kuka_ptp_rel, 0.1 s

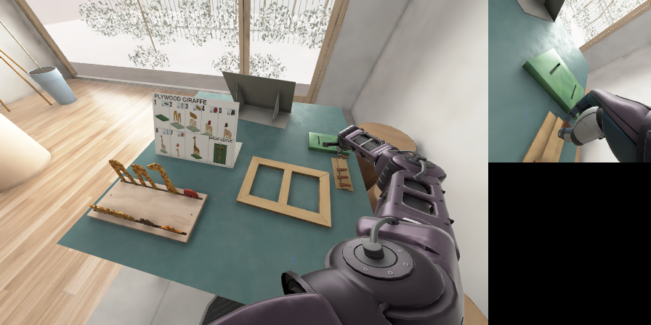R joints 45 71 -59 52 51 -45 37, 432 -663 862, -18 -19 -97, 71 -70 1, 6, tips 13 27 105, 13 54 106, 5 37 59, -8 35 52, -18 33 47. Torso joints 689. Base. Head -24 48. Camera 122 -36 1408, 61 -27 -75, -41 -91 0

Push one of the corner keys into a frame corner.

PTP_REL {A1 -3.16, A2 3.43, A3 0.14, A4 5.88, A5 2.49, A6 2.58, A7 0.37}
GRIP(0.0)
